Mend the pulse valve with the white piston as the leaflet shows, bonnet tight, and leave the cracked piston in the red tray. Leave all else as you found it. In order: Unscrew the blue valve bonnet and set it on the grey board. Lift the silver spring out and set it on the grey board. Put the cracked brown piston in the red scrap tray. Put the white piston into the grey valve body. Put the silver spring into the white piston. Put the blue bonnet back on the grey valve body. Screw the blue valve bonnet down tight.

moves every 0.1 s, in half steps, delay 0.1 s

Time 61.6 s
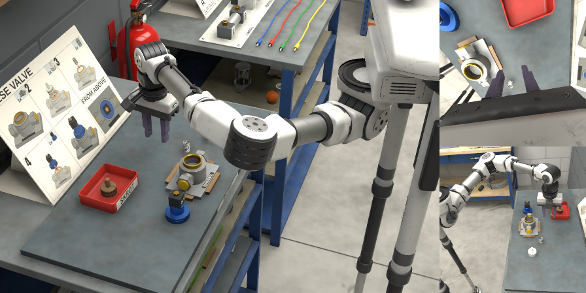C538 R466750582500600500412500547037e514697506

R574500566
R574500566e487484526
R574500566e483482531
R573506566e481486535
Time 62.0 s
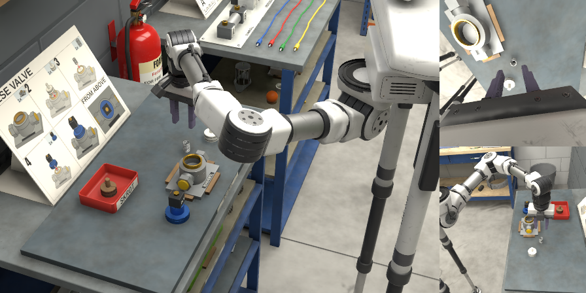C538 R482750596500600500412500547037e511694511

R567514560
R550528545
R529538526
R514536511
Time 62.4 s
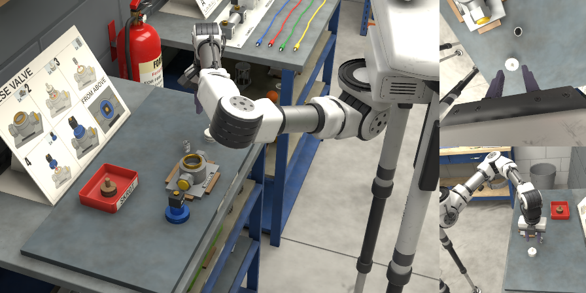C538 R495754608500600500412500547037e507694518

R504526503
R500514500
hold
hold
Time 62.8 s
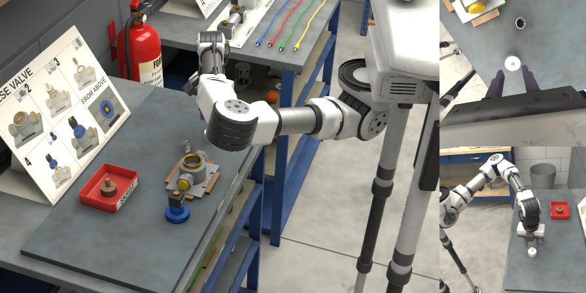C538 R496759608500600500412500547037e506696518

hold
R500516500
R498532498
R498534498
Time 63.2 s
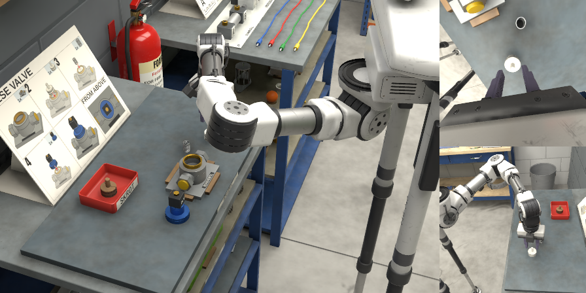C538 R496762608500600500412500547037e506698518

R500528500
hold
R500504500
hold
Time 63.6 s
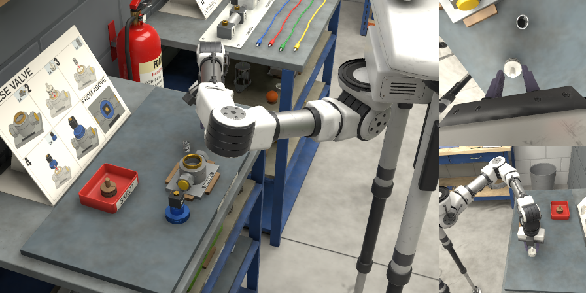C538 R496766608500600500412500547037e505700518

R500500500500500500462
R500500500
hold
hold
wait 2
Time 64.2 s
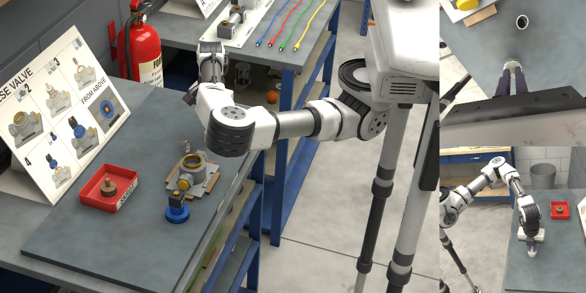C538 R496766608500600500412500547011e505700518

hold
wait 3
R500470500e506476499
R498440498
R498416491
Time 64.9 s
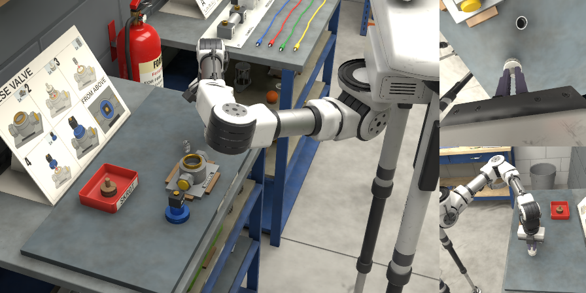C538 R495760608500600500412500547010e506696518

R494406478
R486424448
R480452418
R475478401e556502424
